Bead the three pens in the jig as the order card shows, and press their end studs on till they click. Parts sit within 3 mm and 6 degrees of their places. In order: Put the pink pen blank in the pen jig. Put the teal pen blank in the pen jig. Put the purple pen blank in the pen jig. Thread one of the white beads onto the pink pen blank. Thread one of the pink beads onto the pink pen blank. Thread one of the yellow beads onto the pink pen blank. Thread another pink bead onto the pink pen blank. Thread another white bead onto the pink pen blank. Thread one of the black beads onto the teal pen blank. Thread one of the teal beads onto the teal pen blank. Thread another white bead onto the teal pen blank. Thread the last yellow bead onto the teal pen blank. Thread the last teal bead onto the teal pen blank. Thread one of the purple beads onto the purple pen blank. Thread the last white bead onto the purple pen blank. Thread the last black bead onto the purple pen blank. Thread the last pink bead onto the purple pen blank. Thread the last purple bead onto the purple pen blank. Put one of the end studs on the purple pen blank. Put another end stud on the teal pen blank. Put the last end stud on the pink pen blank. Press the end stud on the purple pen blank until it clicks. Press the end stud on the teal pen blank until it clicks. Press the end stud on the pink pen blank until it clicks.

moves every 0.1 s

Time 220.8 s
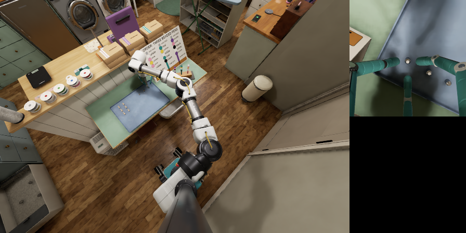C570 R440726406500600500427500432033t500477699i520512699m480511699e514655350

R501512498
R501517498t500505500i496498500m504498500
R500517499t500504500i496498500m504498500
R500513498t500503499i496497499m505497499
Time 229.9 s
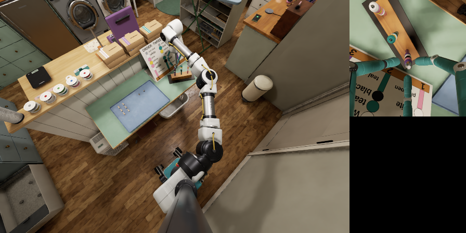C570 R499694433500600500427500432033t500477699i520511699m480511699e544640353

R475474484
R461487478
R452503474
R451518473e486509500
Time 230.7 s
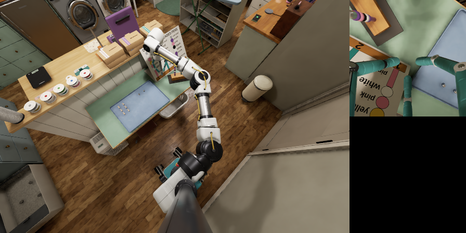C570 R469700418501600500427501432033t500477700i520511699m480511699e534643354

R453529474e476515498
R453529474e474515497
R453529475e470515496
R454529475e468515495
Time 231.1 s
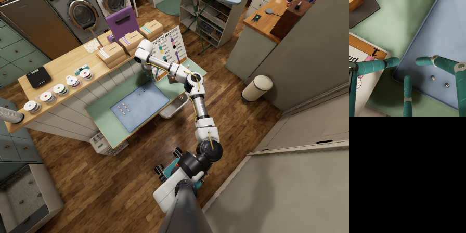C570 R452711409501600500427500432033t500477700i520511699m480511699e525648353

R454529475e467515493
R456528475e466514492
R458526477
R467520482
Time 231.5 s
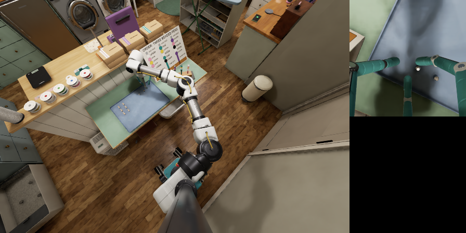C570 R436721400501600500427500432033t500477700i520511699m480511699e514653350

R477514487
R488506492
hold
hold
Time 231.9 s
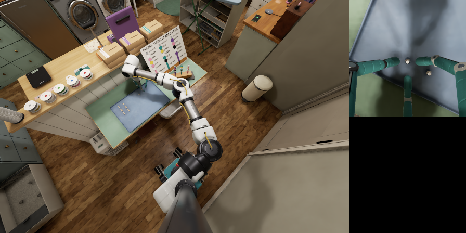C570 R430726397500600500427500432033t500477700i520511699m480511699e509655349

hold
hold
hold
R500505499t500503500i498499500m502499500
R500512499t500505500i496498500m504498500
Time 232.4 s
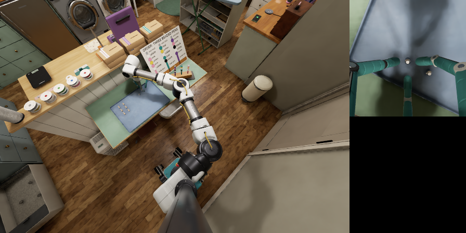C570 R430726397500600500427500432032t500477700i520511699m480511699e509655349

R501518499t500505500
R501518498t500505500i496498500m503498500
R501513498t500502500i499499500m501499500
R500509498t500506498i494496498m506496498
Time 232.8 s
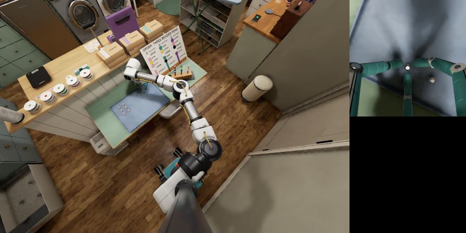C570 R430733397500600500427500432021t500484700i515509699m485509699e509659349

Rt500501500i499499500m501499500
Rt500502499i498499499m502499499
Rt500504499i496498499m504498499
Rt500499501i501501501m500500501
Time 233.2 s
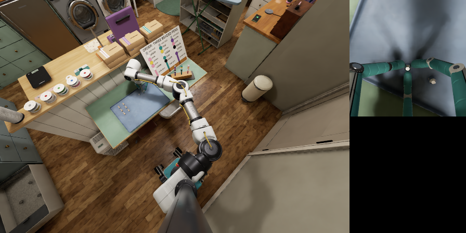C570 R430734397500600500427500432012t500488698i511506698m489506698e509659348

Rt500497501
hold
hold
R501498499
hold
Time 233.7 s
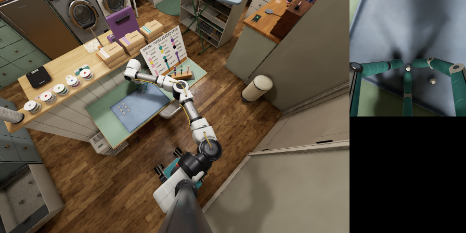C570 R430734397500600500427500432018t500484699i513508699m487507699e509659348

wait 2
Rt500502500i498498500m502499500
Rt500505500i496497500m504498500
hold
Rt500505500i496498500m504498500
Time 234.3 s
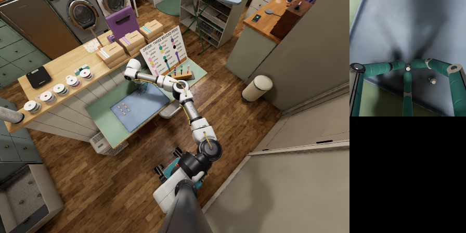C570 R430734397500600500427500432011t500488699i511506700m490506700e509659349

Rt500505500i499500500m501500500
Rt500501499i497499499m502499499
Rt500505498i492495497m508495497
Rt500504498
Ri492495497
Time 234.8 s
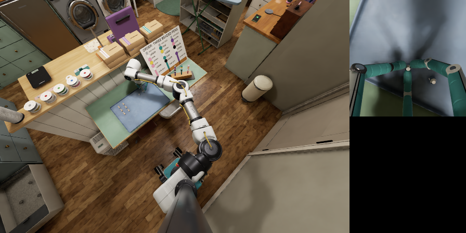C570 R430734397500600500427500432008t500490699i510505700m491505699e509659349

Ri492496497m507497497
hold
R500497499
R501494499
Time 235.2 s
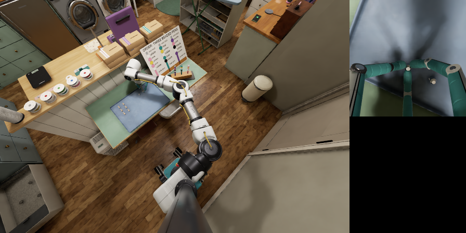C570 R430734397500600500427500432008t500490699i510505700m491505699e509659348

R502487499
R505479500
R514471504e510486503
R525467509e518483506
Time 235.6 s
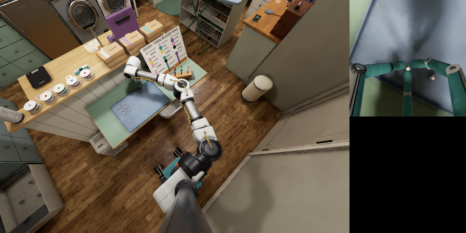C570 R431729398500600500427500432008t500490699i510505700m491505699e511656349

R537465516
R544466519
R548466521
R549466521
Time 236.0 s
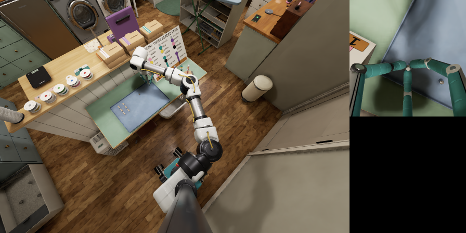C570 R446716405500600500427500432008t500490699i510505700m491505699e523651353

R549466521
R548466521e524485502
R548466521
R548466521
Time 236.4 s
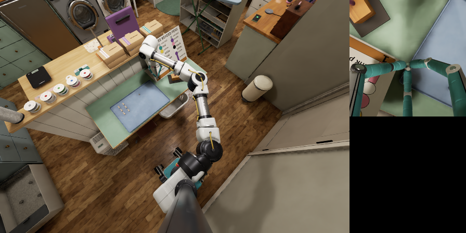C570 R462705413500600500427500432008t500490699i510505700m491505699e534645354

R549466521
R549467521
R550470521
R551476521e511488498
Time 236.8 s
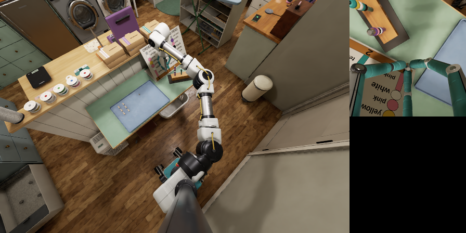C570 R482692423500600500427500432008t500490699i510505700m491505699e541641354

R551483522
R551490522
R549497521
R547501520
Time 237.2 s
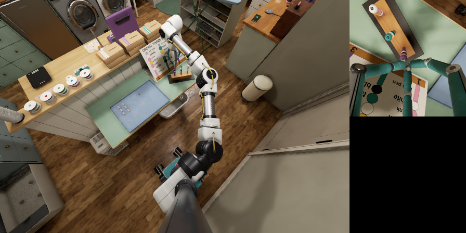C570 R498688431500600500427499432008t500490699i510505700m491505699e545639354

R538501516
R527500510
R514499504
hold
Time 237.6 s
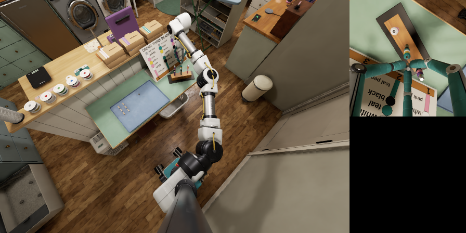C570 R511689438500600500427500432008t500490699i510505700m491505699e545638353

hold
hold
R502506496
R503513496
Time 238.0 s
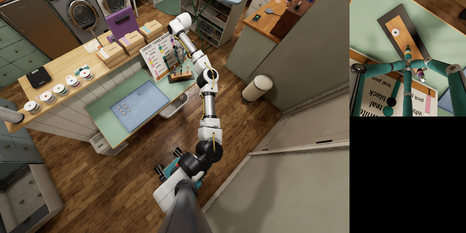C570 R512690438500600500427500432008t500490699i510505700m491505699e546639354

R503516496
R502513496
hold
R500502496
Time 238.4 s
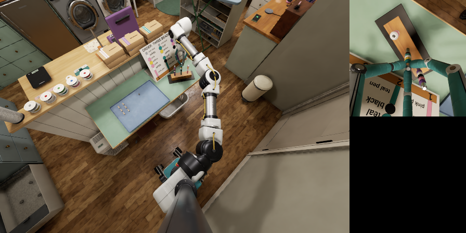C570 R512695437500600500427500432008t500490699i510505700m491505699e549642354

hold
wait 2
R500499498
R500500498
R500501498
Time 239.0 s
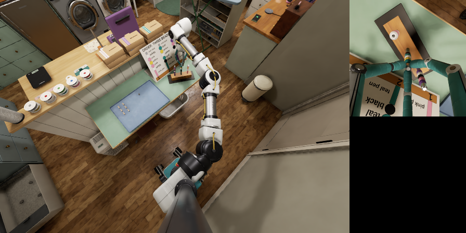C570 R512696438500600500427500432008t500490699i510505700m491505699e549642354

R500502498
hold
hold
Rm507498498
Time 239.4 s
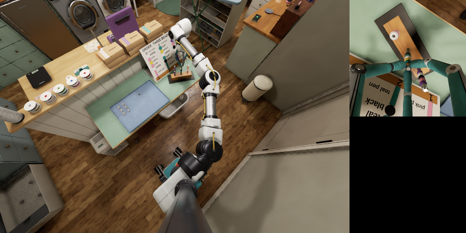C570 R512696438500600500427500432008t500490699i510505700m491505699e549643354

hold
hold
hold
hold
R500498496
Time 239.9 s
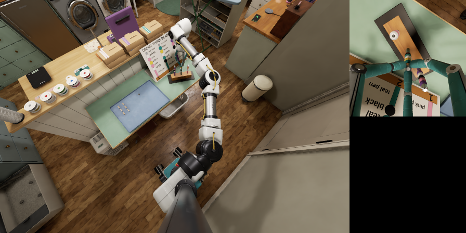C570 R512696438500600500427500432008t500490699i510505700m491506699e549643354

hold
R500499496
hold
hold
hold
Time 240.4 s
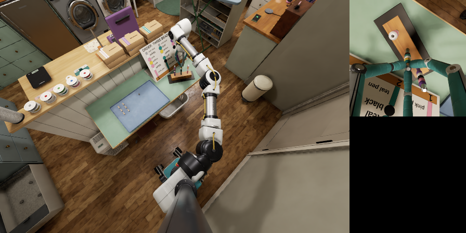C570 R512697437500600500427500432008t500490699i510505700m491506699e550643354

R500500497t500506498i489495496m508495497
R501502497t500510496i484492493m514492495
R501503497t500511496i483491493m515491494
R500503497t500511496
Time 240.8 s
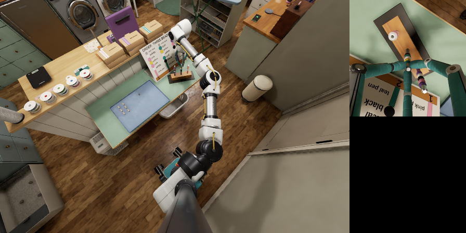C570 R512697437500600500427500432007t500491699i509505699m491505699e550643354

Rm516492494
hold
R500499498
R500497498
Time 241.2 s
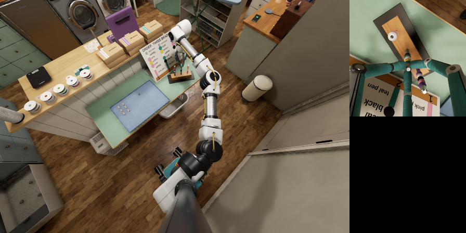C570 R512698437500600500427500432007t500491698i509505699m491505699e550643354

R500496498
R499497498
R500498498e495497499
R500500497
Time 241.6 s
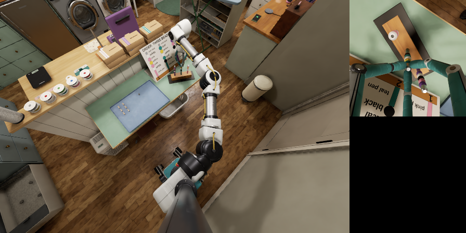C570 R512697437500600500427500432007t500491699i509505699m491505699e550643354

R502499497
R503499496
R504499496
hold
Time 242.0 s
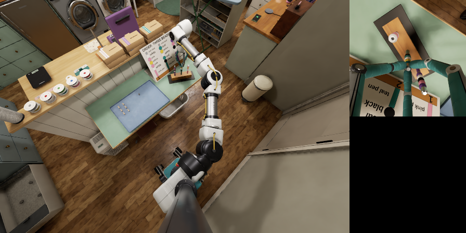C570 R513697437500600500427500432007t500491699i509505699m491505699e552642354

R502499497
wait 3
R500498498t500508498i487493495m512494496
Rt500503499i496498498m504498498
Rt500499500i501500500m499500500
Rt500499500i501501500m499501500
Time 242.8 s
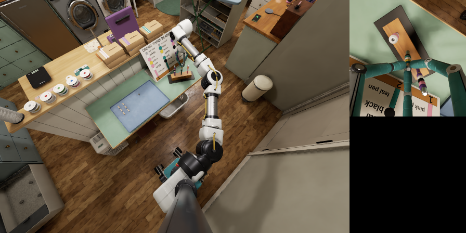C570 R514697437500600500427500432010t500489699i511506699m490506700e552642354

Rt500498500i501501500m499501500
Rt500498500i502501500m498501500
Rt500494500i505503500m495503500
R500497497t500489500i509505500m491505500
R500489497
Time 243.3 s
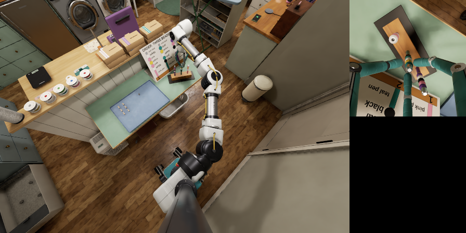C570 R514697437500600500427500432027t500480699i518510700m483510700e552642353

R498480496m495503500
R486473490
R472473483
R458481476
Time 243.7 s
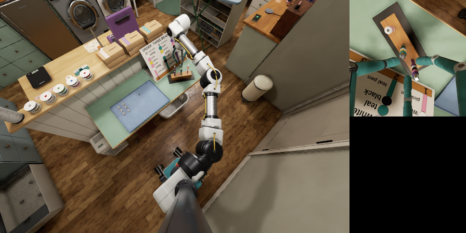C570 R507688434500600500427500432034t500477699i520512700m480512700e550639353

R449491472
R445501470e485502501
R444508470e483503501
R446514470e482506502
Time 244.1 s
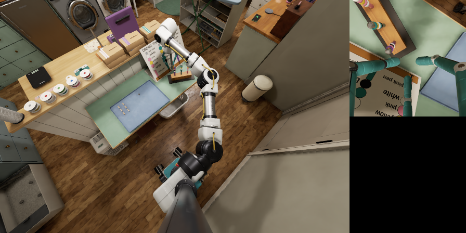C570 R488690423501600500427501432034t500477699i520512700m480512700e546639354

R447519471e481510501
R449523472e479512502
R449525472e477512501
R450526472
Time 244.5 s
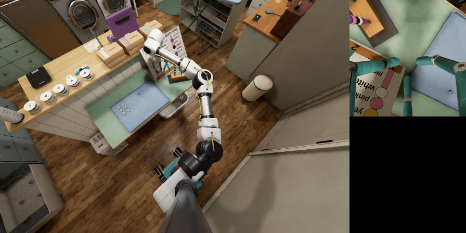C570 R469699413501600500427501432034t500477699i520512700m480512700e539643354

R449526473
R450526473
R449526473
R450526473e466511496
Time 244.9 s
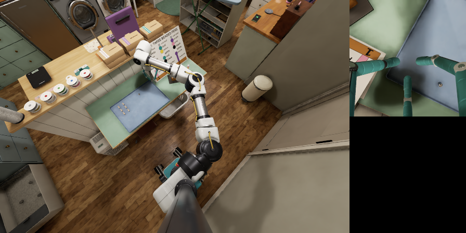C570 R450709404501600500427500432034t500477699i520512700m480512700e529648354

R450526473e465511494
R450525473e462511492
R450525473e460513490
R452525474e459513488
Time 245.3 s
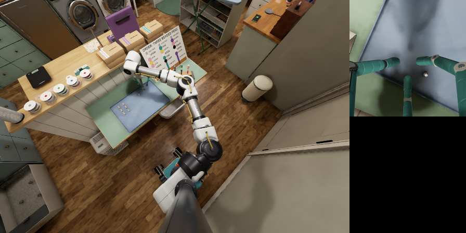C570 R432719394501600500427500432034t500477699i520512700m480512700e515651351

R455523475e462513486
R464518480e467510487
R475512485
R488506492
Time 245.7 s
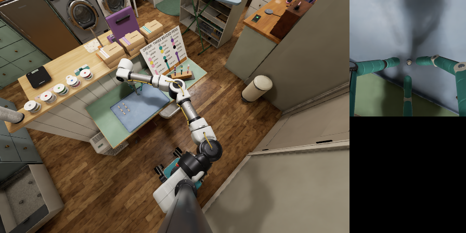C570 R420725388501600500427500432034t500477699i520512700m480512700e504654347

R496502496
hold
hold
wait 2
R500498499
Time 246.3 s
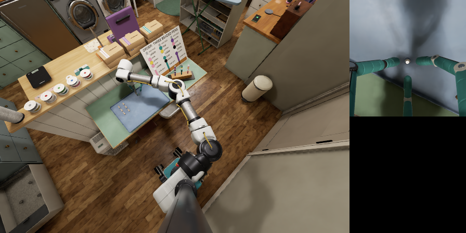C570 R420726388500600500427500432034t500477699i520512700m480512700e503655346

R500498500
hold
hold
hold
R501506498t500504501i496497500m505497500
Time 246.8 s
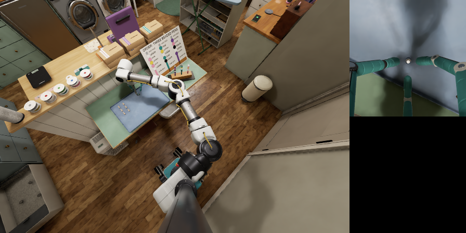C570 R420726388500600500427500432034t500477699i520512700m480512700e503655346

R501513498
R501518498t500504500i496498500
R500517498m502499499
R500513497t500506498i493496498m507496498
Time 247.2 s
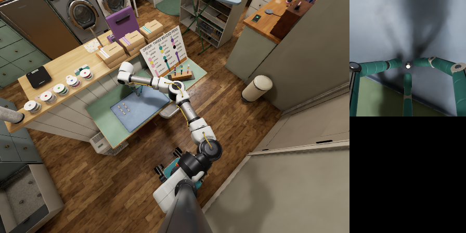C570 R420732388500600500427500432023t500482699i516509699m485509699e503658346

R500509498t500502500i498499500m502499500
R500504498t500502500i497498499m503498500
Rt500504500i495497499m505497499
Rt500500501i501501501m499501501
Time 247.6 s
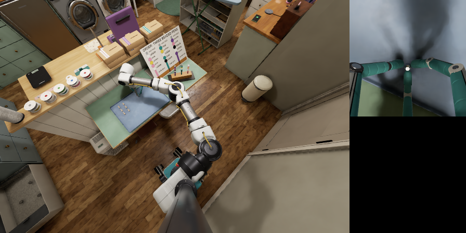C570 R420734388500600500427500432011t500487699i510506698m491505698e503659346

Rm497502501
R501499499
Rt500499500
hold
Rt500506500i495497500m505497500
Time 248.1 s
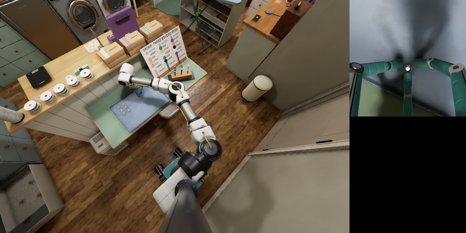C570 R420734388500600500427500432018t500484700i513508700m487508700e503659346

Rt500506500
Rt500506500
Ri499499500m501499500
Rt500505498i494496497m506497497
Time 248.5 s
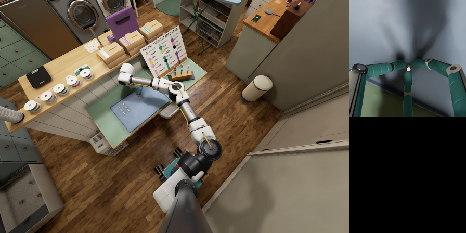C569 R420734388500600500427500432010t500490700i511507700m490506700e503659346

Rt500506497i491494496m508495496
hold
R500498498i492495497
R500497498m507497498
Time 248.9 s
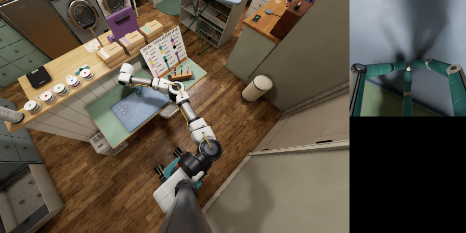C570 R420734388500600500427500432008t500491699i510506699m491505699e503659346

R500496498
R501490499
R503483499
R510474503
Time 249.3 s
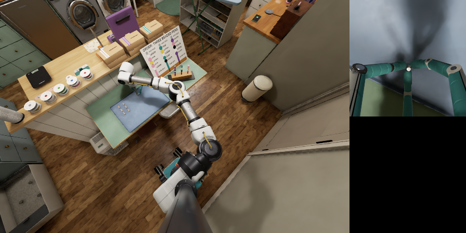C570 R421731388500600500427500432008t500491699i510506699m491505699e503658346

R522469508
R535467515e528484511
R545468520e536484512
R551469522
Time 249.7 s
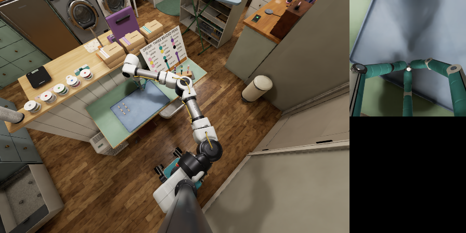C570 R433719395500600500427500432008t500491699i510506699m491505699e514653351

R552469523
R553470522
R552470522
R552470522e533488503
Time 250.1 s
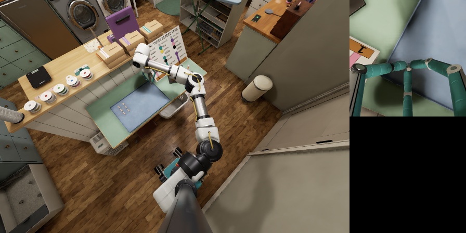C570 R452709404500600500427500432008t500491699i510506699m491505699e529649354

R552470523e529487502
R553469523e527488501
R552470523e525490499
R552470522e524490498
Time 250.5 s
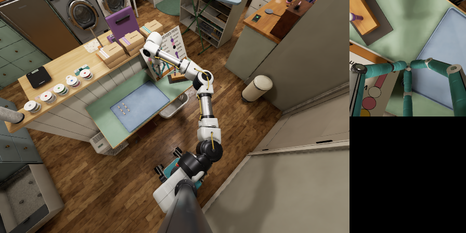C570 R471698413500600500427500432008t500491699i510506699m491505699e540644354

R552471522e520490498
R553473523e517491498
R554478524e516493497
R553484523
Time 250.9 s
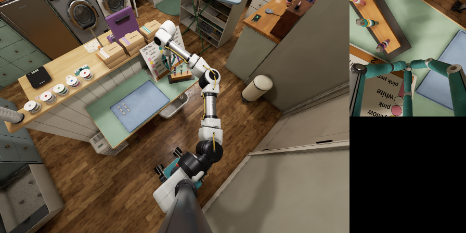C570 R491689422500600500427500432008t500491699i510506699m491505699e548640354

R553491523
R553496523
R553499523
R552500522
